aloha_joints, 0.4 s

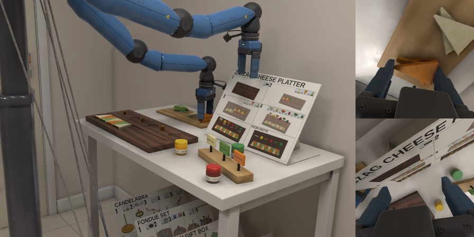R joints -15 64 40 0 -103 15, 717 -44 272, 0 0 -100, 0 -100 0, 94. L joints -1 39 46 0 -86 132, 652 211 45, -1 0 -100, 75 67 0, 72. Torso joints 782. Base. Camera -23 -1486 520, 30 92 -26, 95 -30 2
[-0.009, 0.689, 0.806, -0.003, -1.500, 2.309, 0.77, -0.263, 1.110, 0.694, 0.000, -1.804, 0.264, 1.00, 0.782, 0.000, 0.000, 0.000]

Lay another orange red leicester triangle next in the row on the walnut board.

[-0.018, 0.542, 1.125, -0.003, -1.672, 2.276, 0.75, -0.264, 1.106, 0.704, 0.000, -1.809, 0.264, 1.00, 0.782, 0.000, 0.000, 0.000]
